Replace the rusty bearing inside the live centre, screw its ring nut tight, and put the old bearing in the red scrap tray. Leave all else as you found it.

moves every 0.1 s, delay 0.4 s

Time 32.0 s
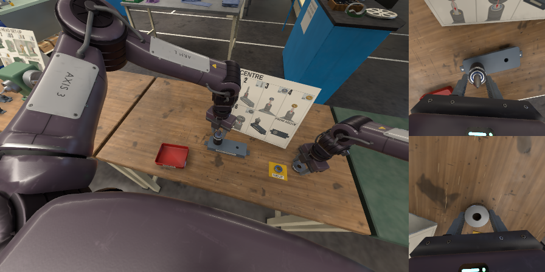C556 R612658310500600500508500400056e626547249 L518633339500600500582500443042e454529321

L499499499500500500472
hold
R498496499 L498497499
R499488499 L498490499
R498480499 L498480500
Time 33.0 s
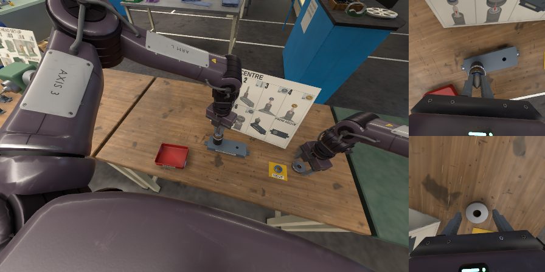C556 R611653309500600500508500400072e626545247 L518627339500600500582500442017e452527320

R463493495 L541505488e541506496
R474500495 L542513487e542512496
R485504497 L536518489e537516496
R491503498 L521524493e525519499
R495501499 L508527496e514519501
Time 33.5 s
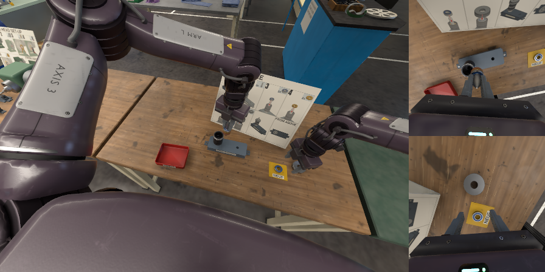C556 R594645308500600500508500400060e626542249 L529618336499600500582500442017e459523317

L500524499e508515502
L498517499
L499509499
L499503499
L499500499
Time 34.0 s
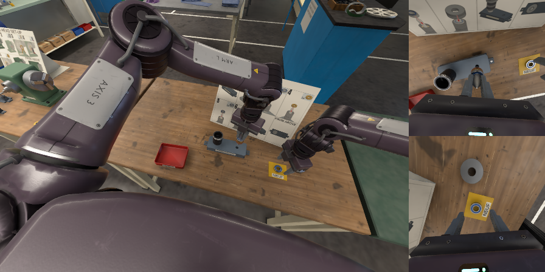C556 R587647307500600500508500400060e623542252 L542631332499600500581500442017e474531316

hold
hold
L498498499
hold
hold
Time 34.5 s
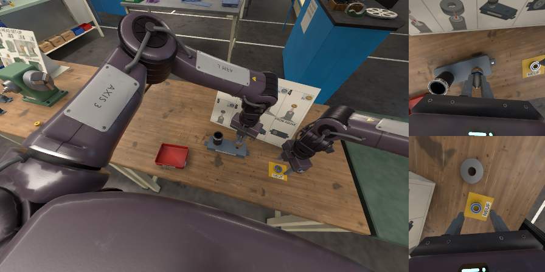C556 R587647307500600500508500400060e623543252 L542636333500600500582500442017e475534317

hold
hold
R498499499
R497499500
hold
R498499499
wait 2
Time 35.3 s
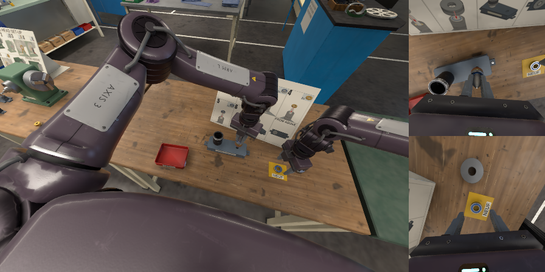C556 R587647307500600500508500400060e623542252 L542636332500600500582500442017e475534317

R499512500 L499503498
R499524500 L499508498
R500525500 L498511498
R500519500 L498511499
R499510499 L499510499
L499509498
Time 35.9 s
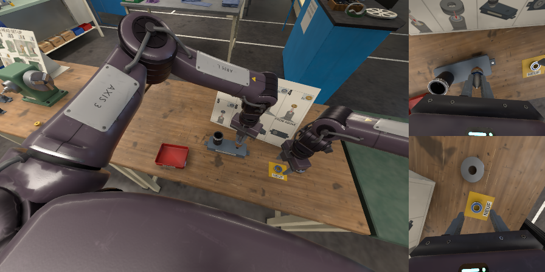C556 R587649307500600500508500400060e623544254 L542636332500600500582500442017e476535317

L498505498
hold
hold
R498499499500500500460 L498500499500500500532
R498499499500500500460
